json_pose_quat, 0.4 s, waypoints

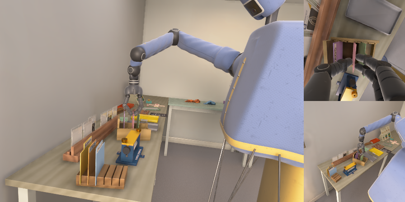R 680 -156 161, -6 -2 -100, -89 -46 6, 6, tips 0 -16 175, 15 12 177, -15 12 177. Camera 299 844 428, 25 -95 -17, -96 -27 9
{"arm": {"position": [0.680, -0.156, 0.161], "rotation": [0.025, 0.853, -0.521, -0.018], "gripper": 0.006, "thumb": [0.000, -0.016, 0.175], "index": [0.015, 0.012, 0.177], "middle": [-0.015, 0.012, 0.177]}}

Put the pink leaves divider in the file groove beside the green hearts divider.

{"arm": {"position": [0.679, -0.156, 0.165], "rotation": [0.024, 0.853, -0.521, -0.018], "gripper": 0.011, "thumb": [0.000, -0.020, 0.176], "index": [0.015, 0.014, 0.177], "middle": [-0.015, 0.013, 0.178]}}
